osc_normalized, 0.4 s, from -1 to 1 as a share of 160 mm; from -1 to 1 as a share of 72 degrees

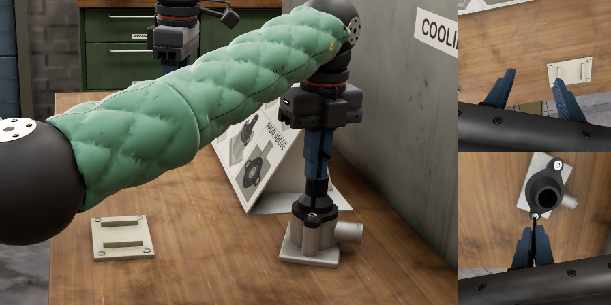R 763 -437 150, 0 0 -100, 99 16 0, 6. L 598 -220 203, 0 0 -100, -45 -89 0, 56. Base. Camera 367 -1386 543, 25 90 -34, 97 -26 4

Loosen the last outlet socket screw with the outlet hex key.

[0.005, -0.002, -0.015, 0.000, 0.000, -0.018, 1.00, 0.000, 0.000, 0.000, 0.000, 0.000, 0.000, -0.02, 0.000, 0.000, 0.000]
